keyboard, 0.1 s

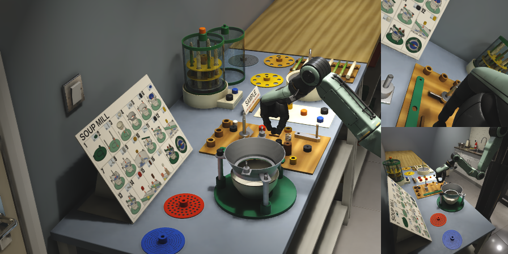R 209 940 1638, -3 100 4, -71 -5 70, 6, tips 19 37 149, 21 71 150, 8 54 78, -13 51 69. Base. Camera 1059, -3 49 87, 100 6 0

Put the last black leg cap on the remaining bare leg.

> d3 r11 s17 q4 x6
